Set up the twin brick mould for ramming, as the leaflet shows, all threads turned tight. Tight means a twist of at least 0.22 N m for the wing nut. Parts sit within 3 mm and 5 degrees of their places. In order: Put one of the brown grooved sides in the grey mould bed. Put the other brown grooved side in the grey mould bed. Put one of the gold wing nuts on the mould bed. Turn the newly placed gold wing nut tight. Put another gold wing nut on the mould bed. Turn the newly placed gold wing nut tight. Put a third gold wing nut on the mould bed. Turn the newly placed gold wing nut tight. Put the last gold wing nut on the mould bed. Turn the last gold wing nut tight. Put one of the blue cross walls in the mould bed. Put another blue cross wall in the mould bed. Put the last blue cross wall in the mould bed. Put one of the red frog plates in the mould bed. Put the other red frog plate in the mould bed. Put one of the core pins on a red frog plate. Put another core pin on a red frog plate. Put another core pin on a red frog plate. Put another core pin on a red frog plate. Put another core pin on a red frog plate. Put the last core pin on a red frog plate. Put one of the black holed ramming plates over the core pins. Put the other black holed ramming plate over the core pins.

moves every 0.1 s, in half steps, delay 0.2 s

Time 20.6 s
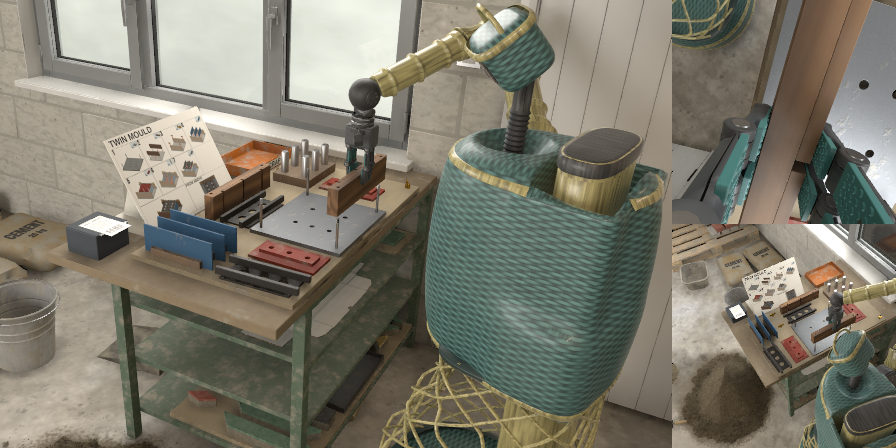C526 R525674705500600500411500545032e627577753

hold
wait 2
R499496497
hold
hold
R501496498
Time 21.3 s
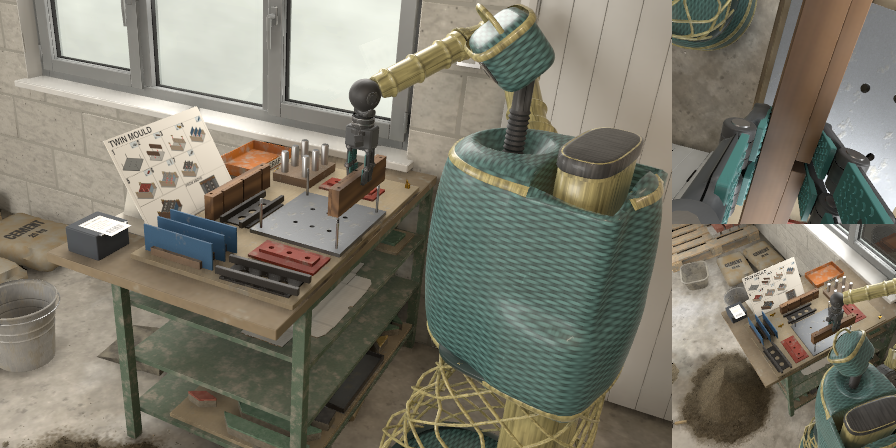C526 R525674704500600500411500545032e627577753

hold
R501498498
R501502498500498500500
R501508498
R500508500
R500508500
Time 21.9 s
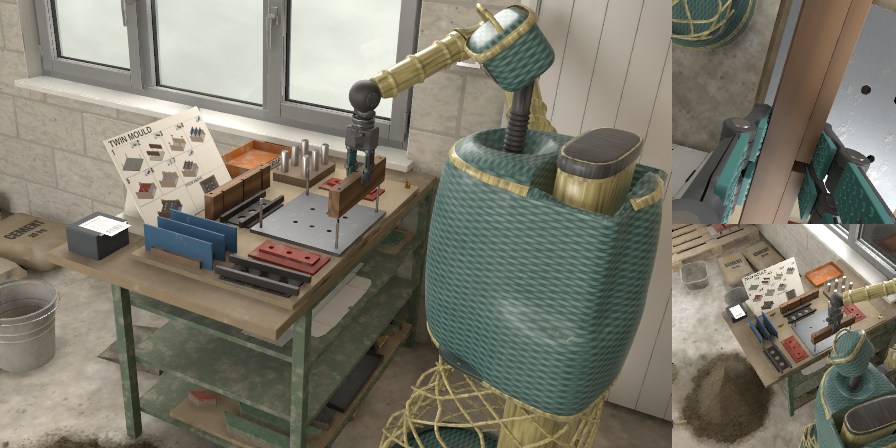C526 R525675704500600500410500544032e627577753

R501506498e496508505
R501506498
hold
hold
hold
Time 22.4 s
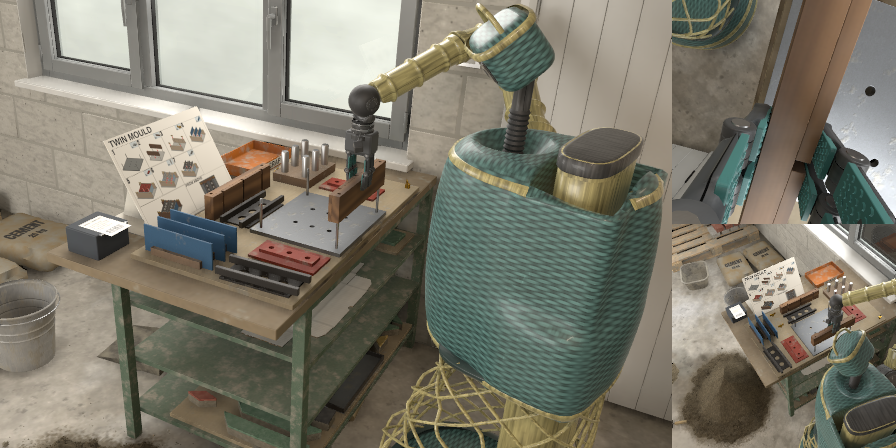C526 R525678704501600500410501544032e626578754

R501504498500498500500
R501510498
R504508501
R506500502
R499498497
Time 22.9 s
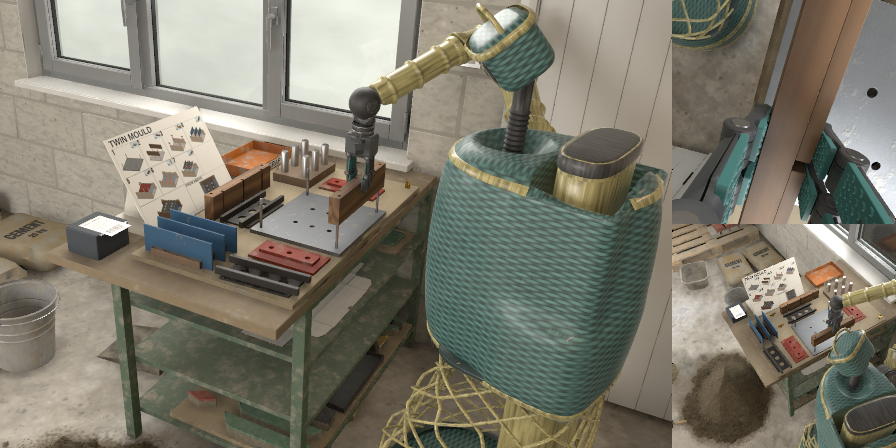C526 R526680704500600499410500544032e626579755

R491498495
R495498492
R503498492
R503498499
R499500508
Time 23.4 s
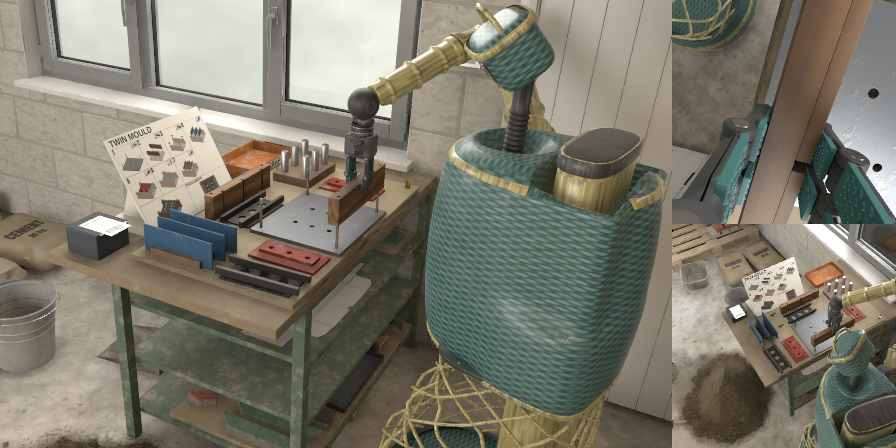C526 R525680704500600500410500544032e625579754

R498500506
R501500498
R501502496
R500502496
hold
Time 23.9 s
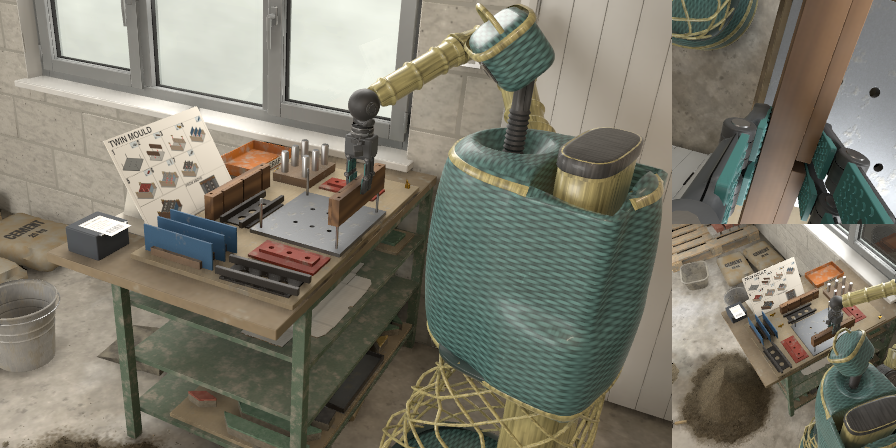C526 R525681704500600500410500544032e625579755

hold
hold
hold
hold
R500526500e488514508
R503556499e475522510
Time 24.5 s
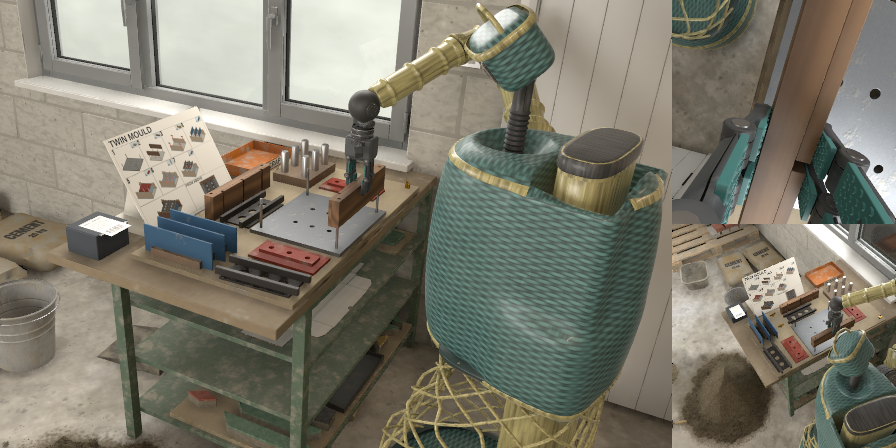C526 R525681704500600499410501544032e624579755

R503572499e471524510
R501566498e471524510
R501548498e478518509
R503528499
R501510498
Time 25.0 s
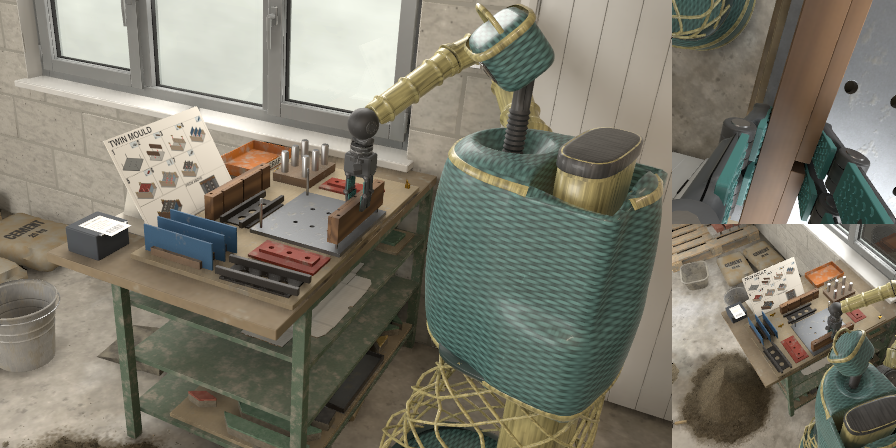C526 R526697704500600499410501544032e617585758

hold
hold
hold
R503500499500498500524
hold
hold
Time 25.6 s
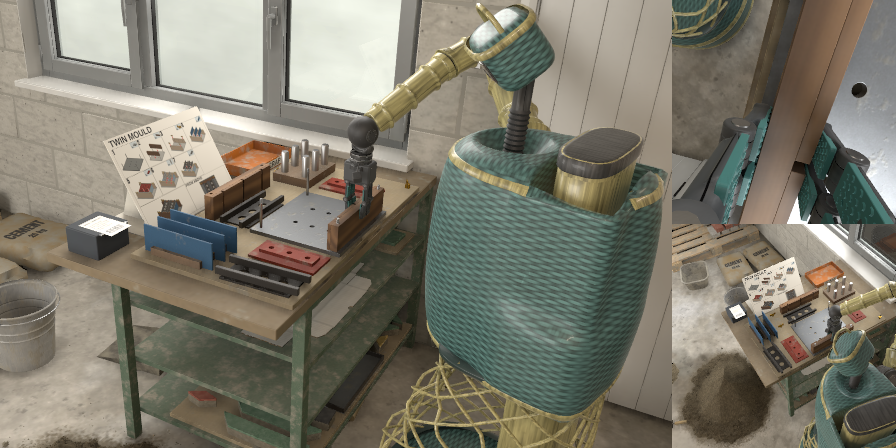C526 R526699704500600500410500544032e616585758

hold
R498500499500500500500
hold
R497480501
R493448502
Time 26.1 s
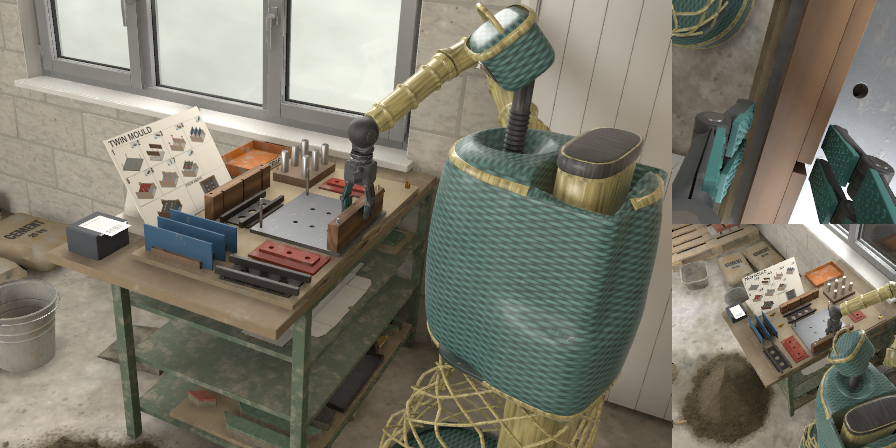C526 R526699704500600500410500544056e616585758

R476426508e517480489
R450426520e498484489
R425450534e469490491
R407476543e443498492
R400494546e430508493
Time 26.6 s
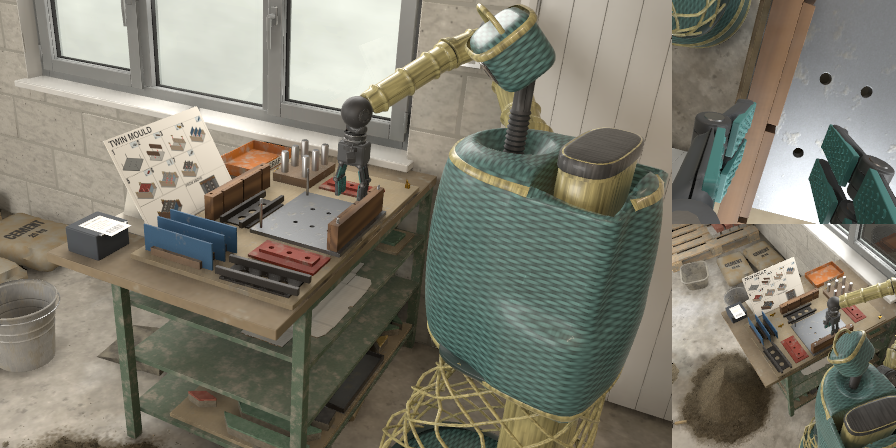C526 R516684709500600500410500544056e616581755

R400500546e428514493
R400500546e426516492
R398502545e427518490
R397502547e426520487
R397502547e426524487
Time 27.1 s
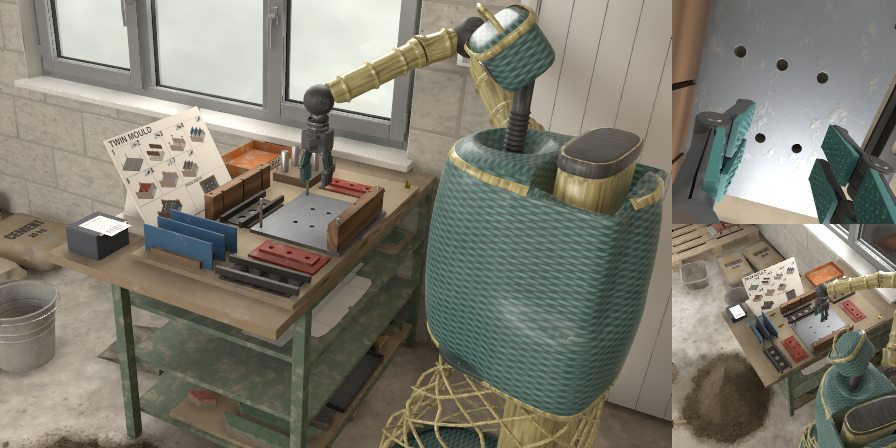C526 R489683722501600499410501544056e597584753

R399500548e425526485
R399502548e423528482
R397502547e422532480
R398502545e419536476
R400504546e419540472
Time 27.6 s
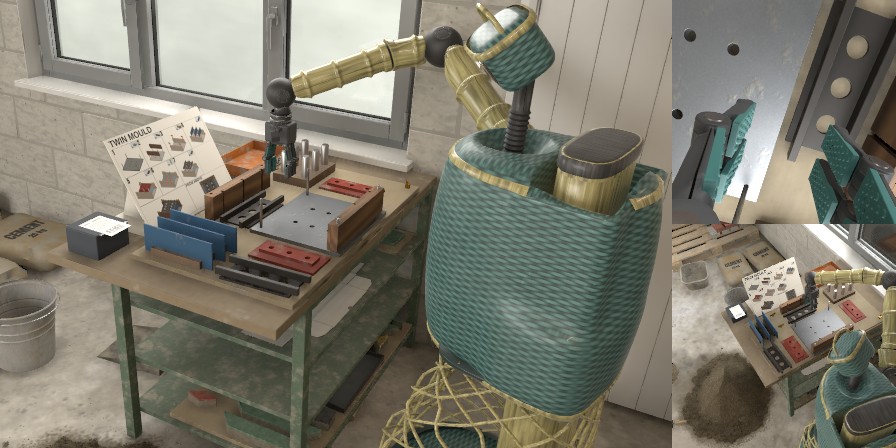C526 R462683735501600499410502544056e576592749

R400506546e418542468
R407512543e420546468
R420522537e428546469
R443522526e449538477
R474512512e478518490
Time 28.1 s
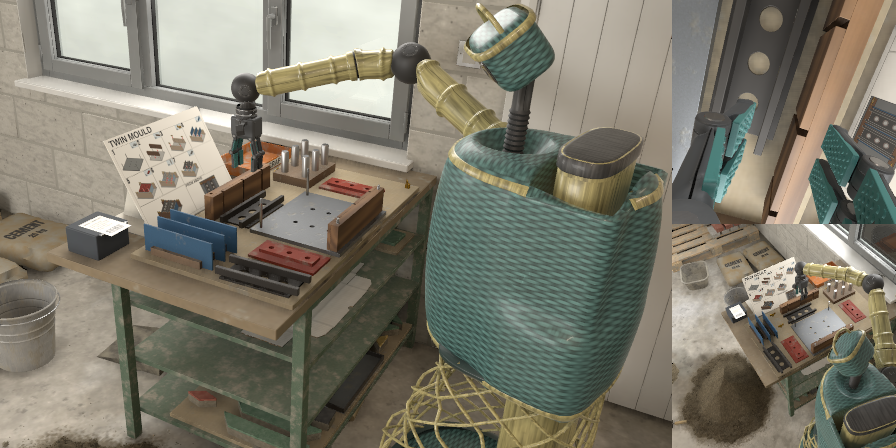C526 R437685747501600499410502544056e554604741

Re498502499
hold
hold
R499502502
R500506500
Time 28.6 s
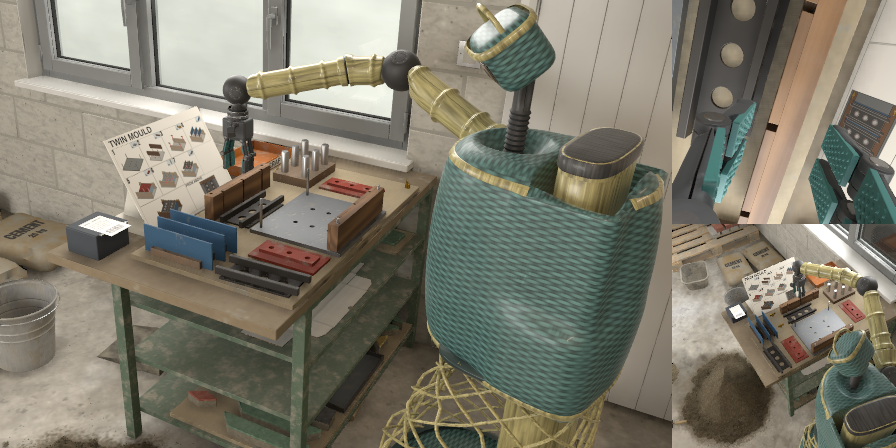C526 R434687749500600499410501544056e551606740

R502534501500502500500
R503566503
R501574503500502500500e494536511
R502560501
R501532498
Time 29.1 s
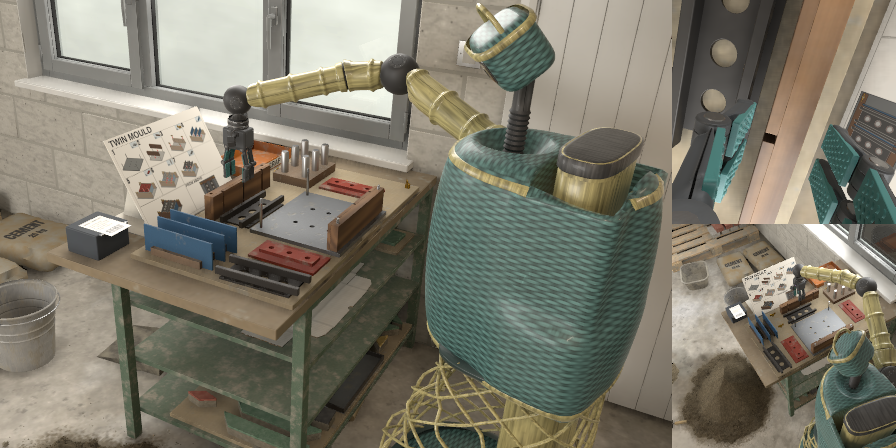C526 R434698749501600499411501545056e550611741

R501510498
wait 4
R500498500
hold
hold
hold
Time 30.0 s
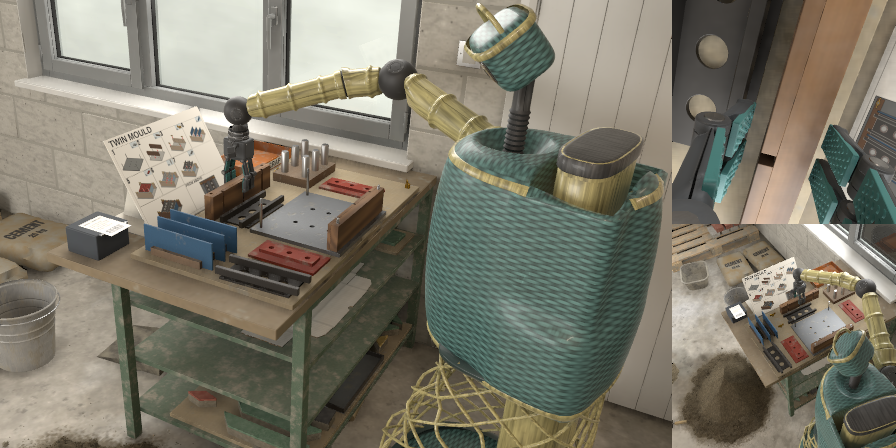C526 R434702749500600499411501545056e549613742

R500498500500500500460
R500500500500500500460
R500500500500500500460
R500500500500500500465
hold
hold
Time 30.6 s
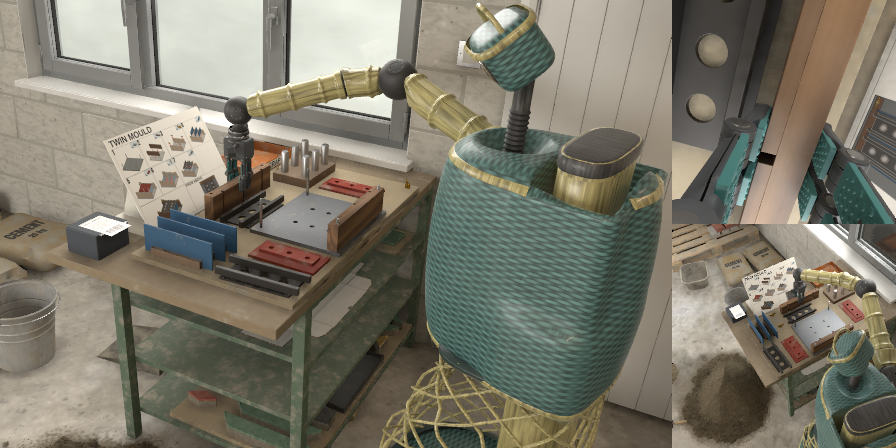C526 R434702750500600499411501545032e549613742

R500482500
R500452500
R503420499
R506402496e515460495
R514402492
R529410485
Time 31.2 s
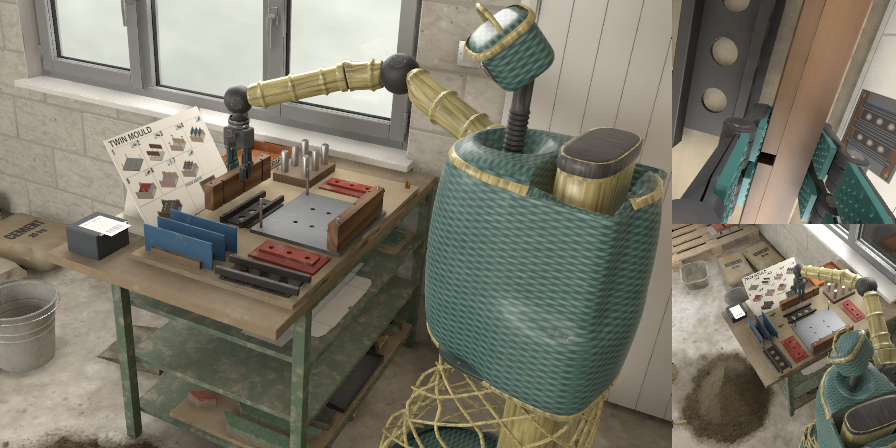C526 R435688749500600499411501545032e552607741

R548424475
R568442466e564448522
R580464462e575454528
R588482458e578458527
R588492458e574466525
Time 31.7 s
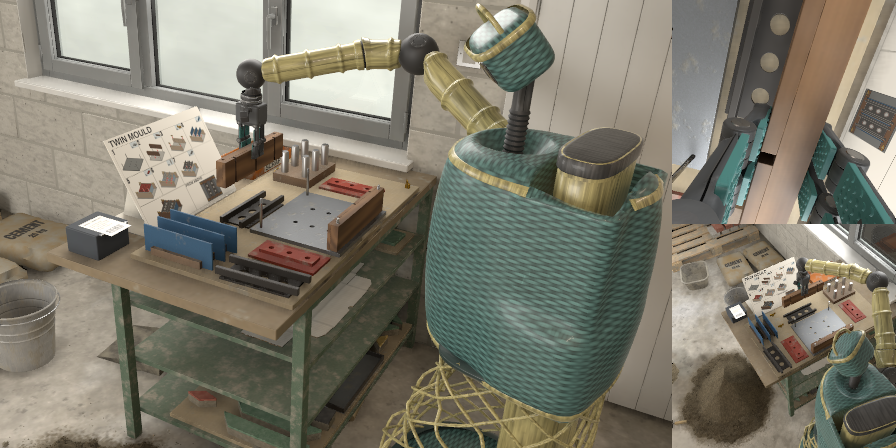C526 R449672742500600500411500545032e567592744

R586496457e569472521
R578504463e560480518
R568512467e549488516
R545512476
R521506489
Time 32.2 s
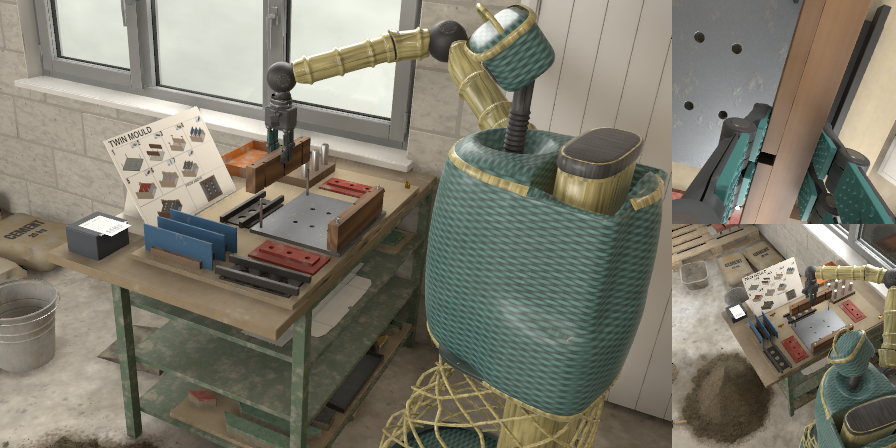C526 R470673732500600500411500545032e585585750

R504500495501498498500
hold
R501496498500500500500
hold
hold
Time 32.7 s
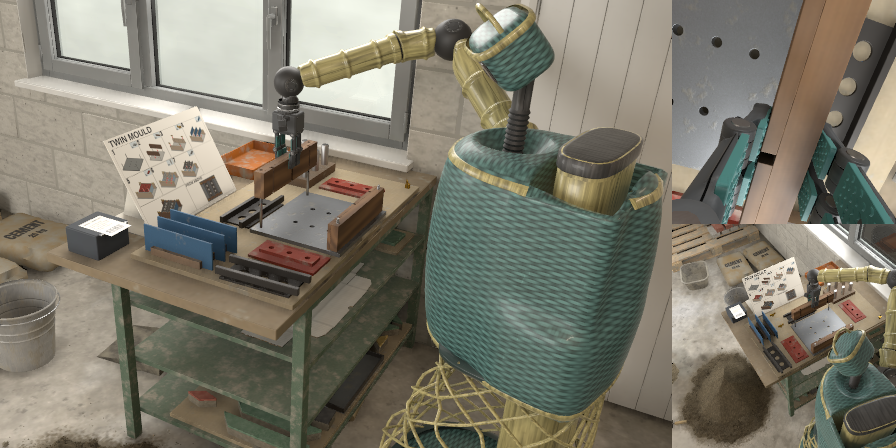C526 R473674730501600500411501545032e587585750

hold
R501496498
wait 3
R501502498
R501506498
R500508500
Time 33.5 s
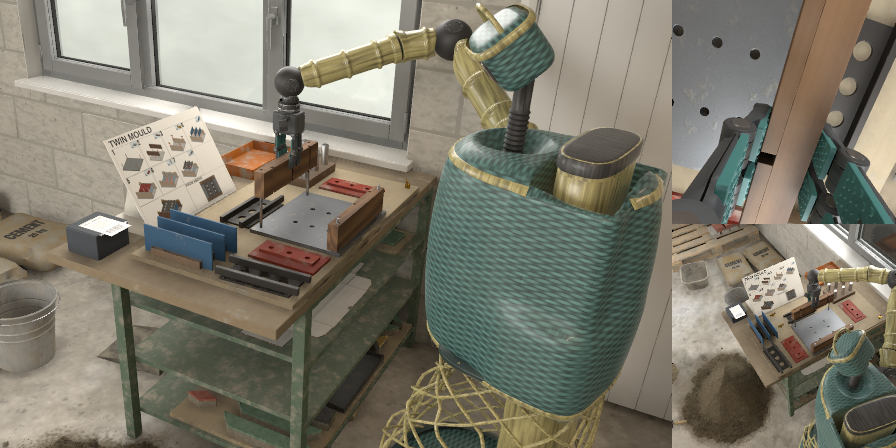C526 R473674730501600500411501545032e587585750

R498508499
R501508498
R501506498
hold
hold
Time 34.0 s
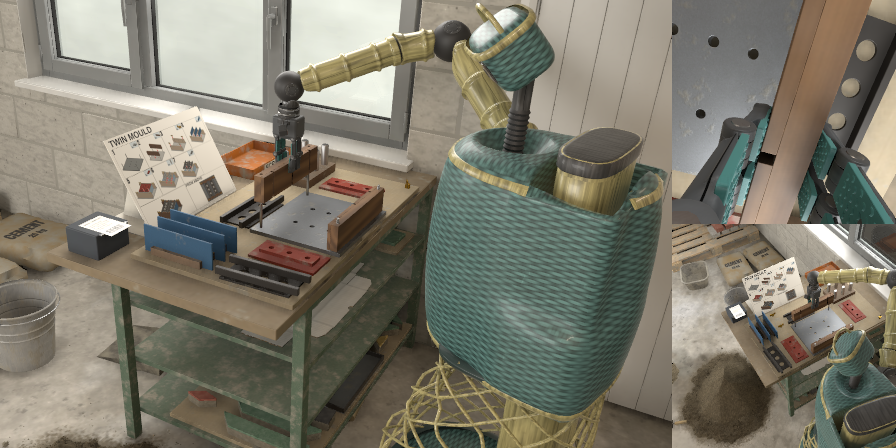C526 R473678730501600500411501545032e586586750

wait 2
R501502498
R499510497
R495508496
R494500498
R502496501
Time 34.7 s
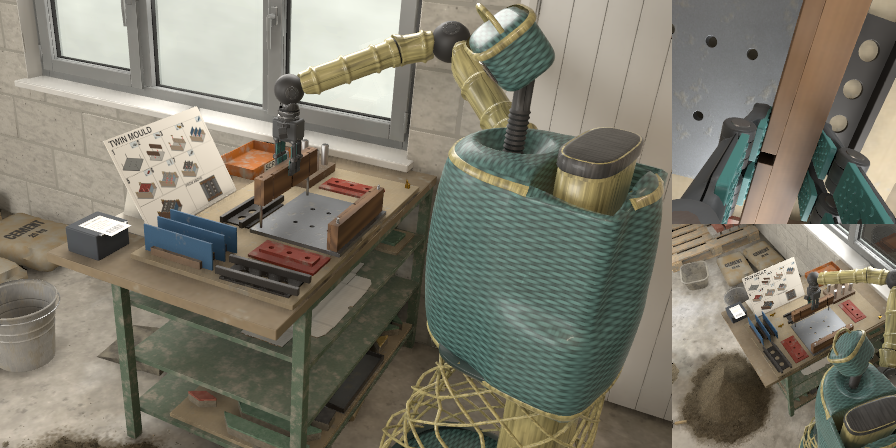C526 R473680730501600500411501545032e585587750

R509496503
R506496507
R498496506
R496498499
R502500490
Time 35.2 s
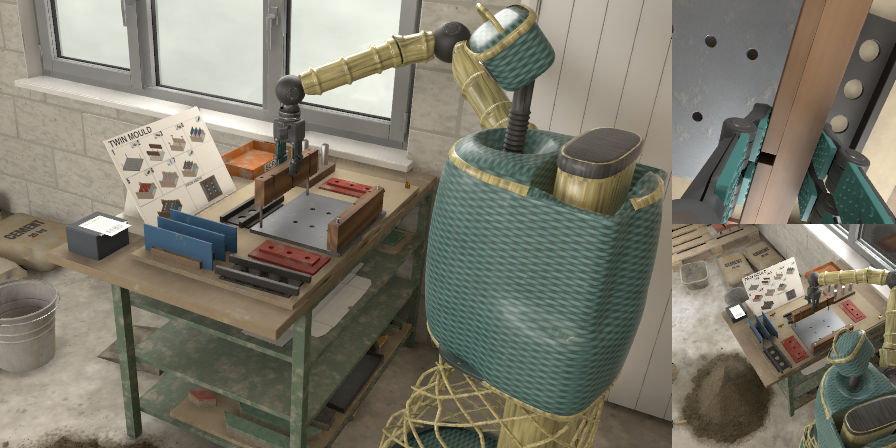C526 R473680731500600499411501545032e586587751

R503500492e498502499
R500498500
R499498502
R499500502
hold
